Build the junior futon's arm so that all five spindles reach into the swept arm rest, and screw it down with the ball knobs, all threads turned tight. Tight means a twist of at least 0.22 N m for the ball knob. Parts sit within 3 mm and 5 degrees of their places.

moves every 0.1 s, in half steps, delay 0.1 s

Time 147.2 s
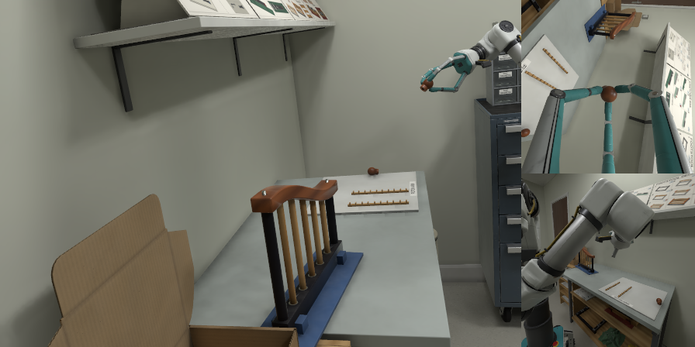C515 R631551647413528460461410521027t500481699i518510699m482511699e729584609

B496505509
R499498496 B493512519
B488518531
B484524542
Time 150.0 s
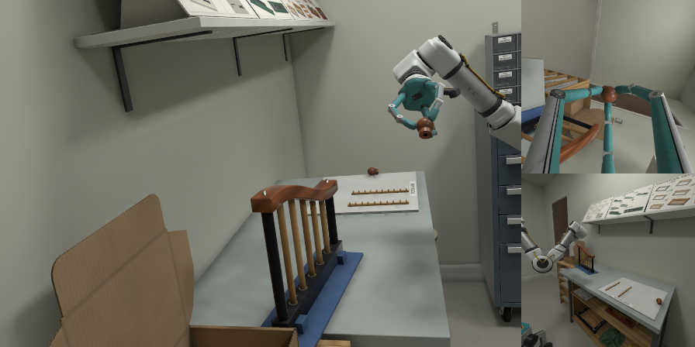C515 R575551486478528407459410483027t500481699i517511699m482510699e666584540

hold
hold
Rt500509498i486490495m515493495
hold
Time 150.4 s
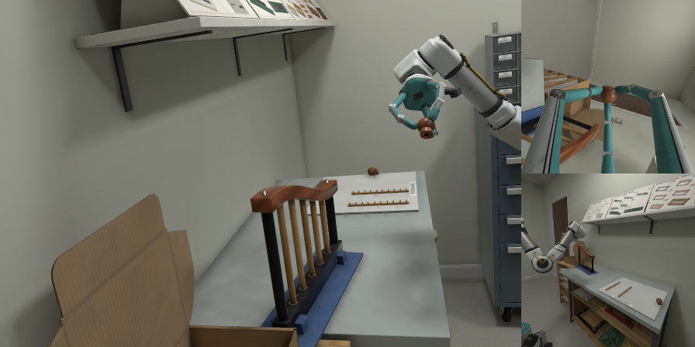C515 R575551485478528407459410482027t500481699i517511699m482510699e666584540

hold
R502484500499502496500
R498464502497504492500
R490428501495510480500
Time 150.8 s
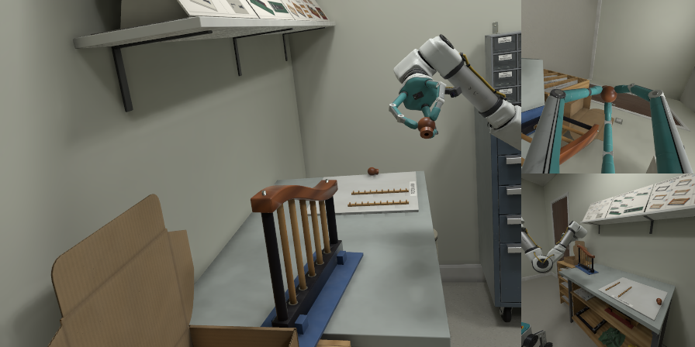C515 R575550485478528407458411483027t500481699i517510699m482510699e666584540

R478396499492514469500
R462370489490518455500
R449360476491522447500
R435368464494526440500
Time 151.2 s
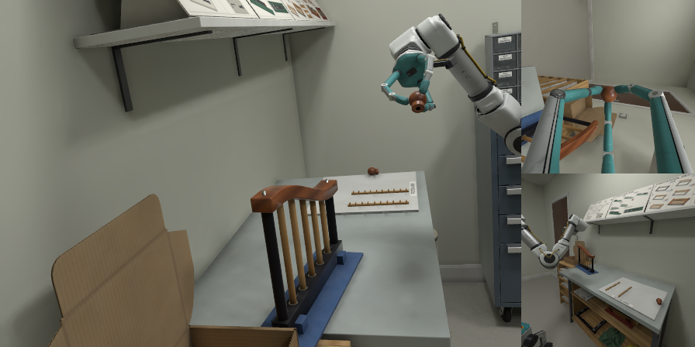C515 R571535485476529407442419489027t500481699i517510699m482510699e659577547

R427382453498526436500e402370567
R425404449504526437500e404364557
R423424447507524443500
R427446451512522450500
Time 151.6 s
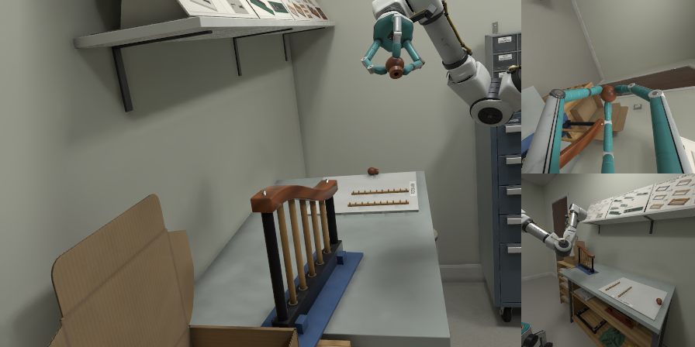C515 R559518478476538411418443498027t500481699i517510699m482510699e643557558

R432462454513520456500
R436474458517518462500
R434482458520516465500
R430490455524518467500
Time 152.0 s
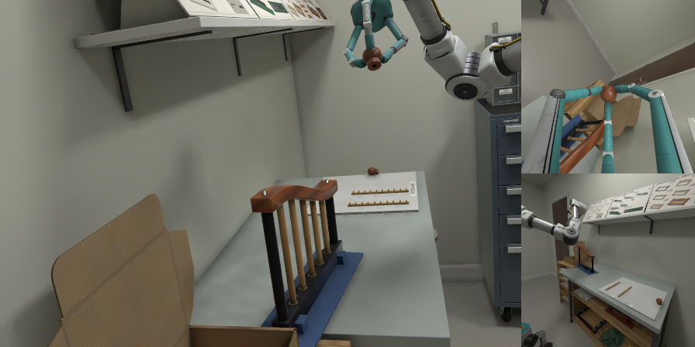C515 R548513472478551417406465504027t500481699i517510699m482510699e629538560

R421496450528518466500
R408508445536522467500
R398522442544524468500
R388540442551528473500
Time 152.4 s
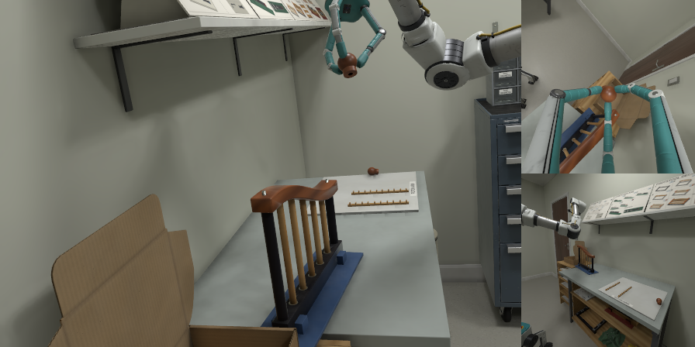C515 R535515465482567428402483509027t500481699i517510699m482510699e612528549

R382556445556530477500e410420380
R379576453556532483500e425424385
R379590465555530489500
R382606479550530494500
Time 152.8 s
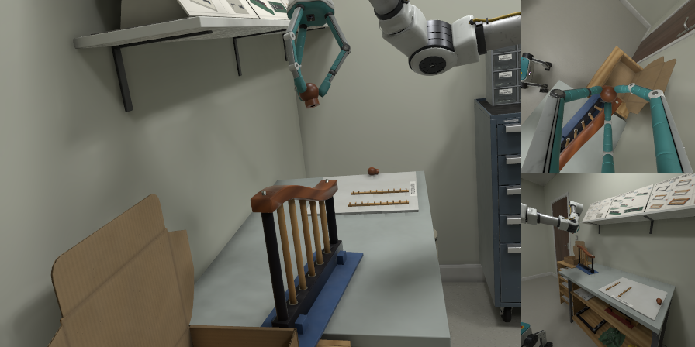C515 R516525458484587453402492520027t500481699i518510699m482510699e597516529

R388616490546526498500
R404618502538524501500
R421610510533520504500
R443586513523514505500
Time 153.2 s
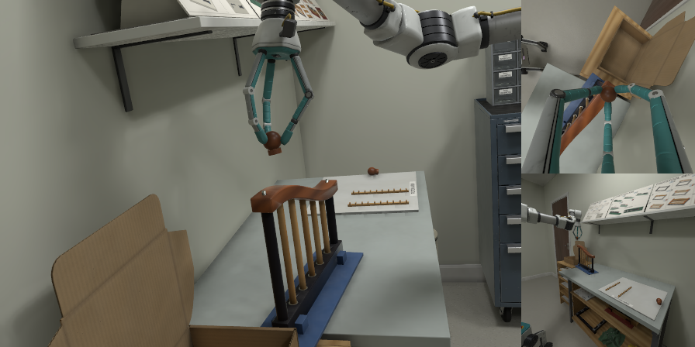C515 R498544458482596477406489531027t500481699i518510699m482510699e590511511

R465562511m514494496
R483536506
hold
hold
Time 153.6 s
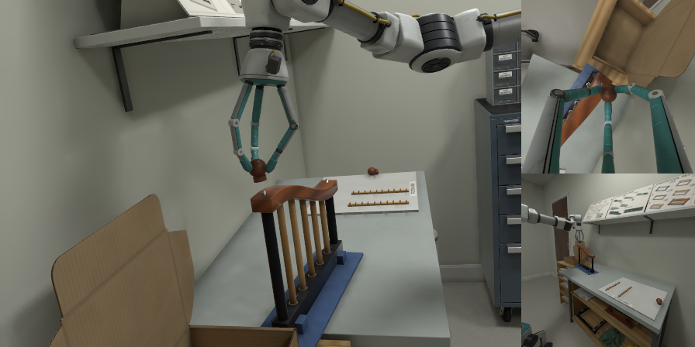C515 R492554461479597485407485534027t500481699i518510699m482510699e588513505

hold
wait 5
R506496497
hold
Rt501510497m512493496
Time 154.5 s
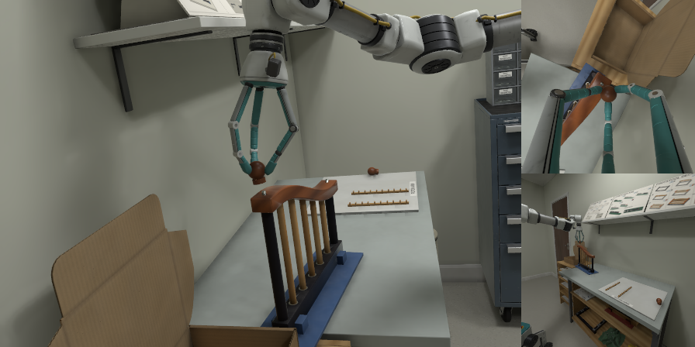C515 R491554461479597486407485534027t500481699i518510699m483510699e588513505

hold
R504498498
hold
hold
R505500495
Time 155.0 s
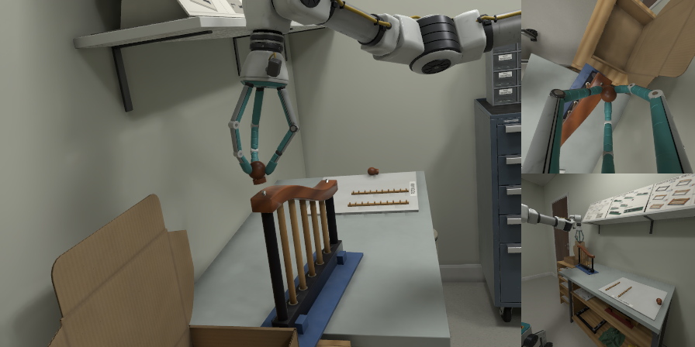C515 R492554461479597486407485534027t500481699i517510699m483510699e588513505

R507502493
R511502491498500498500
R511504489
R512504486
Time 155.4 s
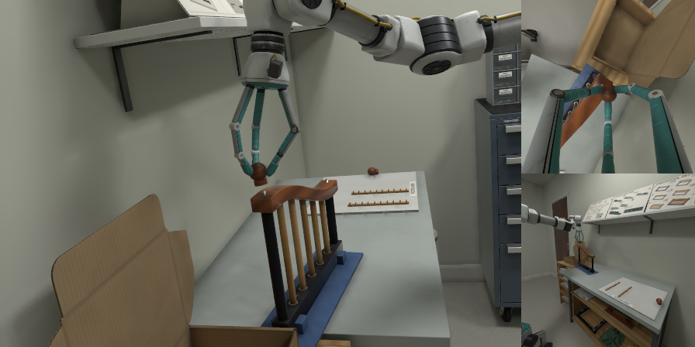C515 R492555460479597485407485534027t500481699i517510699m483510699e588514505

R510506487498500498500
R509506489
R507506493
R505504495
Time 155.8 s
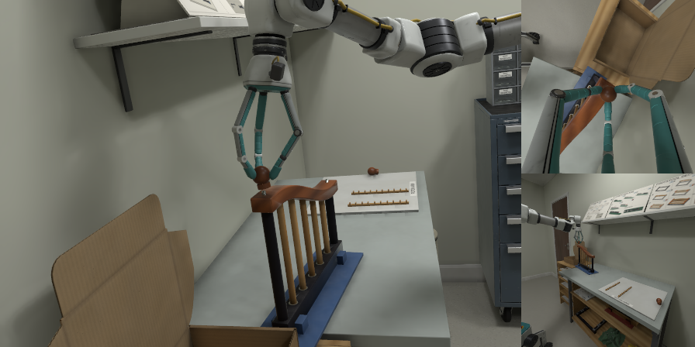C515 R493556458480597484407487535027t500481699i517510699m483510699e588515505

R506504497
R504504498
hold
R504502498
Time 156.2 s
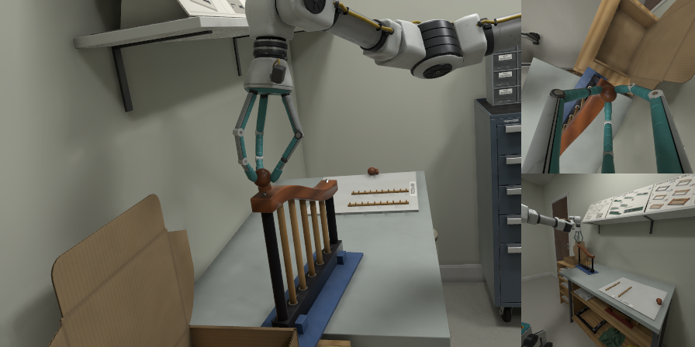C515 R494557458480597484407487535027t500481699i517510699m483510699e589516505

hold
hold
R502502498500510500500
R502502498500522500500
R501502496500532500500e502502500
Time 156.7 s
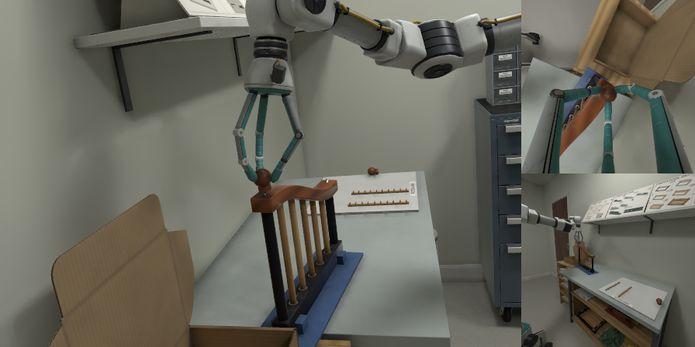C515 R493557458480597484407487535027t500481699i517510699m483510699e589516505

R503502494500534500500
R505502491500536500500
R507502491500536500500
R509502493500536500500
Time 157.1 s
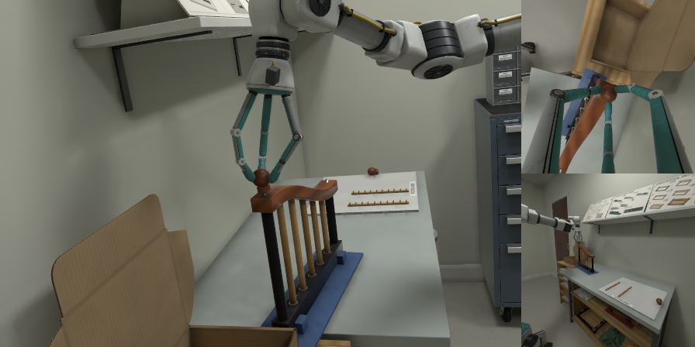C515 R493558458477597488415486551027t500481699i518510699m483510699e589516505

R511502495500536500500
R510502497500536500500
R508502497500536498500
R506502497500536498500t501510497i486491495m511492496
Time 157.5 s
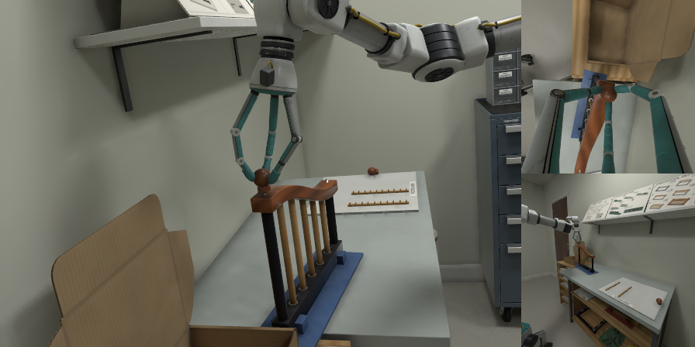C515 R494558458475597492426486566027t500481699i518510699m483511699e589518504

R504502498500536498500
R502502498500538500500
R502502498500538500500
R501502496500538500500
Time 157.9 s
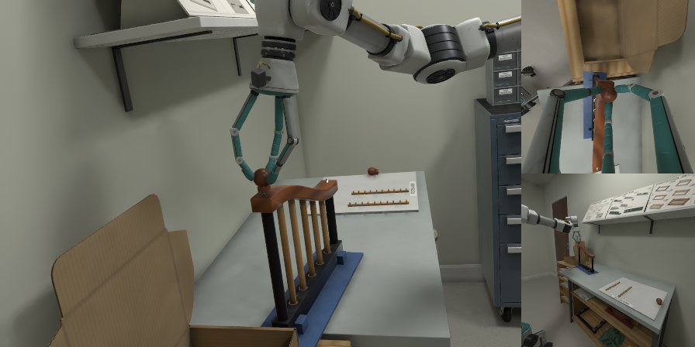C515 R494558458474597497440487579027t500481699i518510699m483510699e588518502

R503500494500534500500
R503496494500526500500
R503492496
R503490496
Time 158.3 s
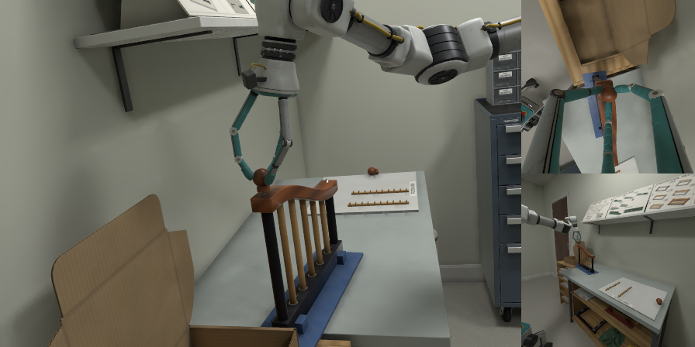C515 R494558458474597502456487589027t500481699i518510699m483510699e588519499

hold
Rt501510497i484491495m511492496
hold
hold
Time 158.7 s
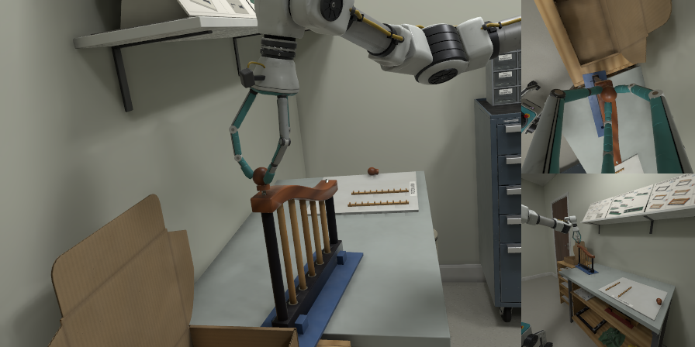C515 R494557457474597502459487590027t500481699i518510699m483510699e588518498

Rt501510497i486490495
R504492499
R504488499
R504484499
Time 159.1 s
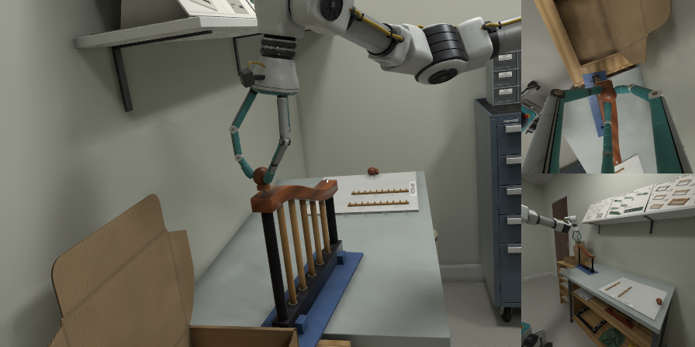C515 R494557457474597502459487590027t500481699i517510699m482509699e588518498

R504484498
R504488498
R504492498
Rt501510497m512494496
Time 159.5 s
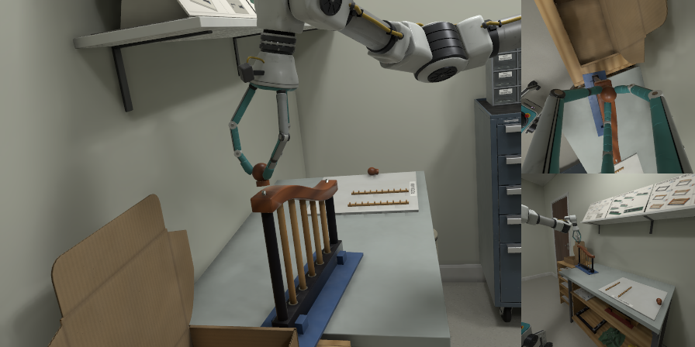C515 R494555457474597502459487590027t500481699i517510699m482509699e588517498

hold
hold
R504496499500488500500
R502496502500478500500t501511497i487490495
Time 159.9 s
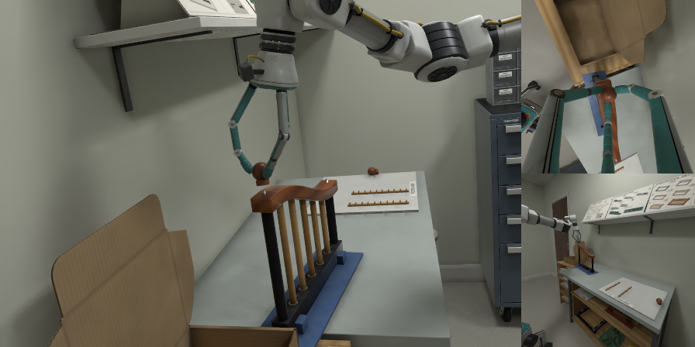C515 R494554457474597502459487590027t500481699i517510699m482510699e588517498

R501498506500468500500e500492518
R501498506500466500500
R501498506500464500500
R501496506500464500500
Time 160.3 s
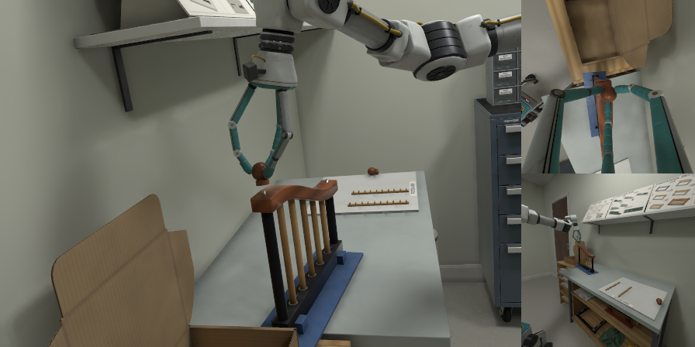C515 R493555458475597499447487584027t500481699i517510699m483510699e588516500

R501496504500464500500
R501496506500464502500
R499496506500464502500
R499496506500464500500
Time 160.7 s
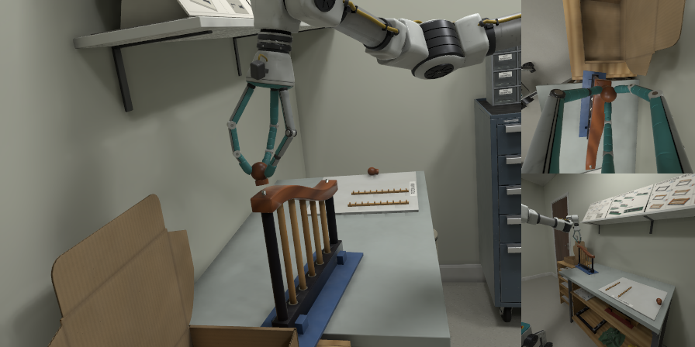C515 R493555459475597494432487572027t500481699i517510699m483510699e588516503

R499496506500464500500
R501496504500464500500
R501498504500464500500
R501496504500466500500
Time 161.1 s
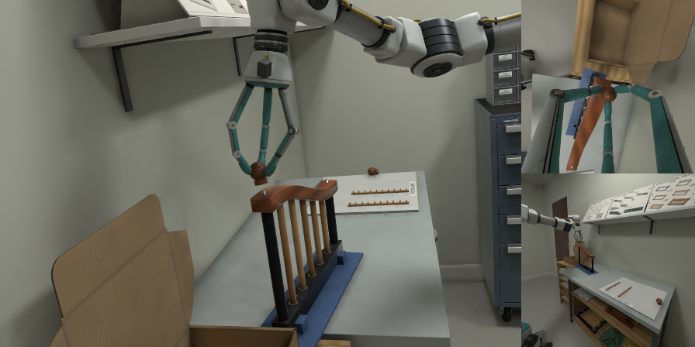C515 R492555459477597489419487557027t500481699i517510699m483510699e588515504

R499496504500466500500
R499496504500466500500
R500498502500474500500
hold
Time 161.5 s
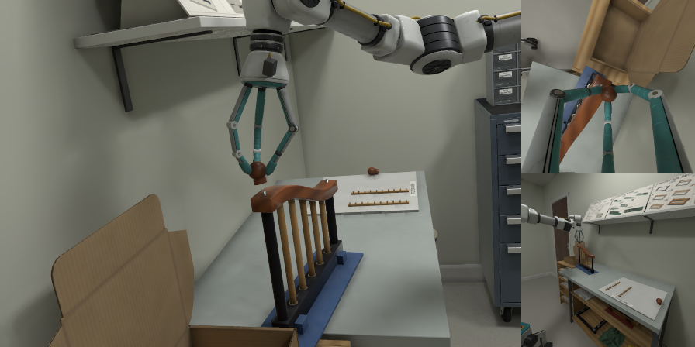C515 R492554460479597485409487541027t500481699i517510699m483510699e588513504

hold
hold
hold
R506496497
R507498495
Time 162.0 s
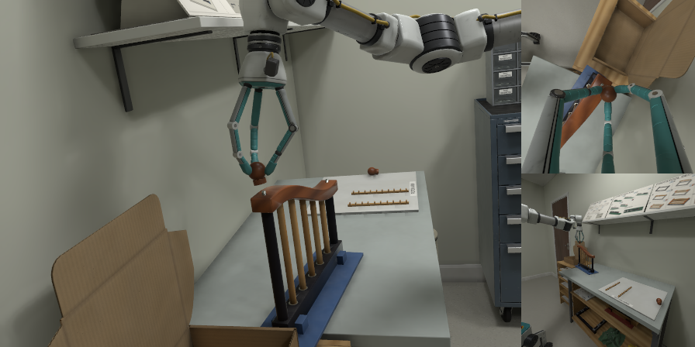C515 R492555460481597483407487534027t500481699i517510699m483510699e588513504

R509500493
R511502491
R511504489
R512504486
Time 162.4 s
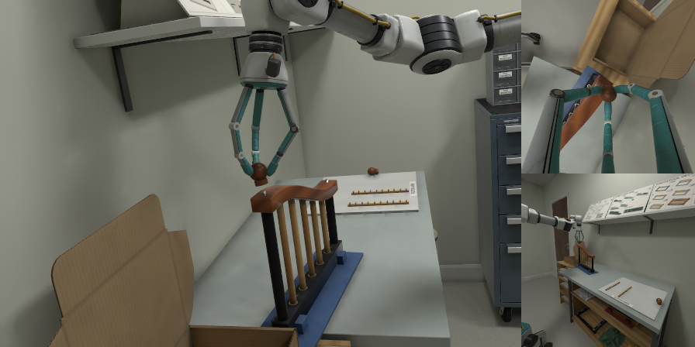C515 R492555460480597483407487535027t500481699i517510699m483510699e588513504

R513506488
R511506491
R509506493
R505504495
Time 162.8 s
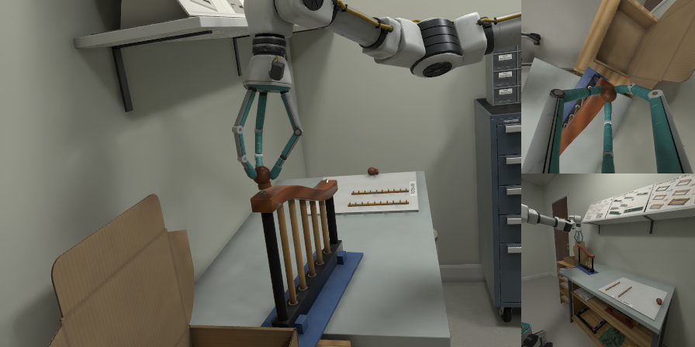C515 R494556458481597483407487535027t500481699i517510699m483510699e588515505

R503504496
R504504498
R504504498
hold
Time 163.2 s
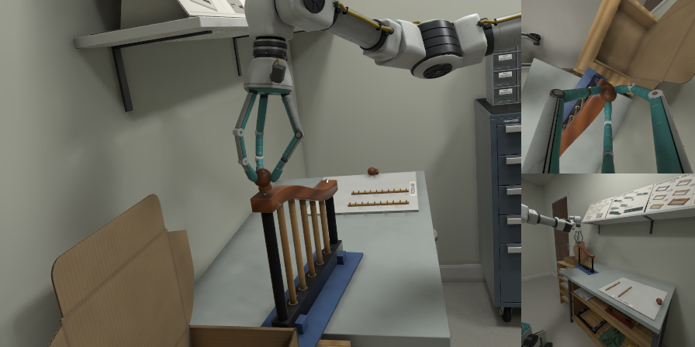C515 R494557458480597483407487535027t500481699i517510699m483510699e589516505

hold
R503502496500512500500e500496502
R505502493500522500500
R507502493500532500500
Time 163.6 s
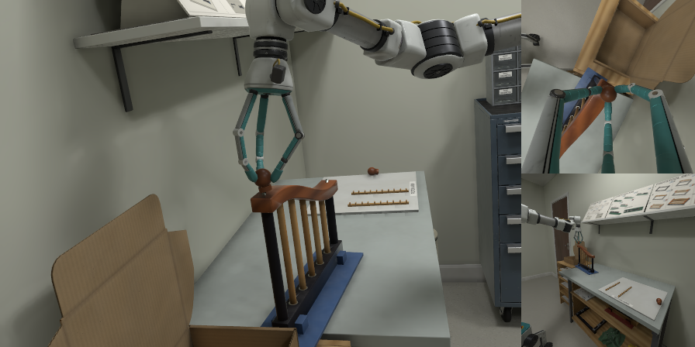C515 R494557457480597484408487537027t500481699i518510699m483510699e589516505

R507502495500534500500
R508502497500536500500
R508502497500536500500
R506500499500536500500
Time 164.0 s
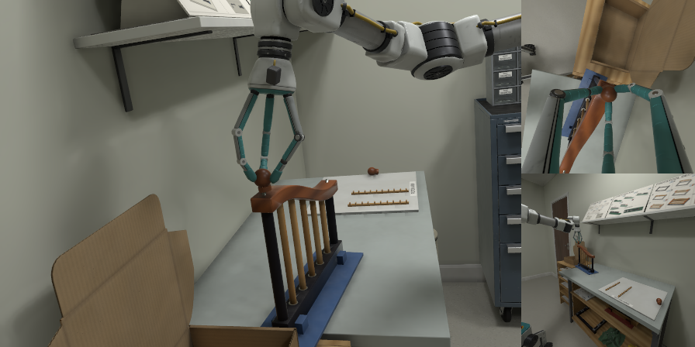C515 R494558457477597488416487553027t500481699i518510699m484511699e589517505

R504500499500536500500
R502500500500536500500
R500502498500536500500
R499502496500538500500
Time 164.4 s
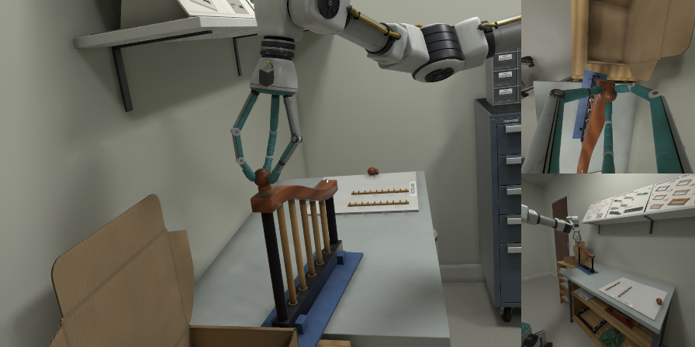C515 R494558458475597492428487568027t500481699i518510699m483510699e589518505

R499500494500538500500
R501500492500538500500
R501500492500536500500
R505500491500536500500
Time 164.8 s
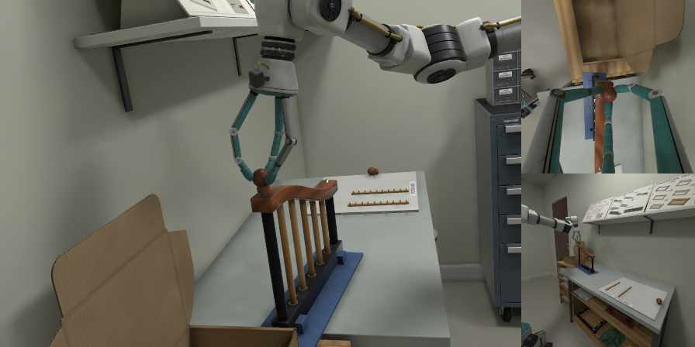C515 R493558458474597497443487581027t500481699i518510699m483510699e588518502

R505500493500534500500
R505494495500526500500
R506490497t501510497m510492496
R506488497
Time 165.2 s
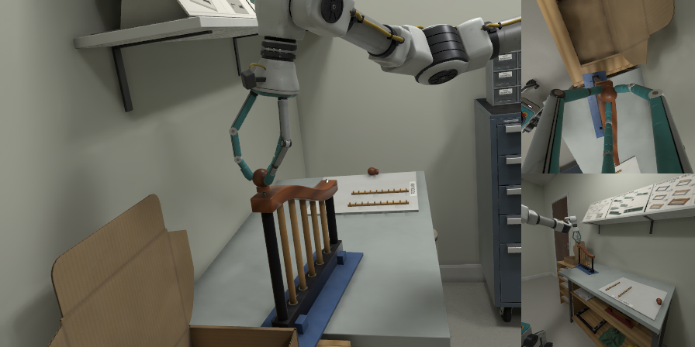C515 R494557457474597502457487590027t500481699i518510699m483510699e588518499

Rt501510497i484491494
hold
hold
Rt501511497i486490495
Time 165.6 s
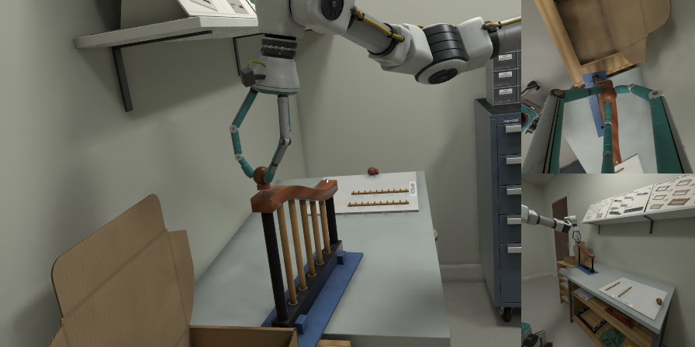C515 R494556457474597502459487590027t500481699i517510699m482510699e588518498

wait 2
R504494498
R504492498
R504488498
R504484498
R504484499
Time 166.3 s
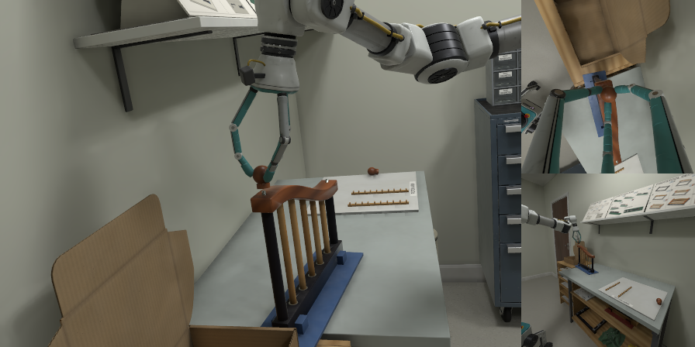C515 R494556457474597502459487590027t500481699i517510699m482510699e588518498

hold
hold
hold
hold
